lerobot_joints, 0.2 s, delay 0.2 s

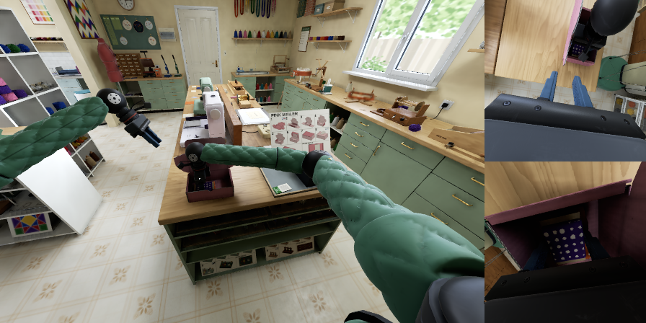R joints 71 24 -82 97 73 -92 -16, 759 31 29, 0 0 -100, 100 -5 0, 67. L joints 78 46 -67 92 105 -85 -46, 842 193 262, -6 -50 -87, -100 5 3, 30. Torso joints 686. Base. Head -14 36. Camera 150 -18 619, 78 -20 -60, -24 -97 0
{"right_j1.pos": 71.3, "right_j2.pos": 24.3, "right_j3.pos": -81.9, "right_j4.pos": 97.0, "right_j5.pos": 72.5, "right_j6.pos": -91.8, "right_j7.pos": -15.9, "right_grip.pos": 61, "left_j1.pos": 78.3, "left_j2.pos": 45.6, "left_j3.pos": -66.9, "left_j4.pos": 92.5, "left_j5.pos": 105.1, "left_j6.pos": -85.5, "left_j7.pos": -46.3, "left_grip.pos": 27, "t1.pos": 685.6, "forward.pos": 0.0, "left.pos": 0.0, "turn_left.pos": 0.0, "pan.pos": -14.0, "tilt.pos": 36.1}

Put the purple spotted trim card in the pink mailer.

{"right_j1.pos": 71.3, "right_j2.pos": 24.3, "right_j3.pos": -81.9, "right_j4.pos": 96.9, "right_j5.pos": 72.6, "right_j6.pos": -91.9, "right_j7.pos": -16.1, "right_grip.pos": 75, "left_j1.pos": 78.3, "left_j2.pos": 45.5, "left_j3.pos": -66.9, "left_j4.pos": 92.4, "left_j5.pos": 105.1, "left_j6.pos": -85.5, "left_j7.pos": -46.4, "left_grip.pos": 27, "t1.pos": 685.5, "forward.pos": -0.1, "left.pos": -0.1, "turn_left.pos": 0.0, "pan.pos": -14.1, "tilt.pos": 35.9}
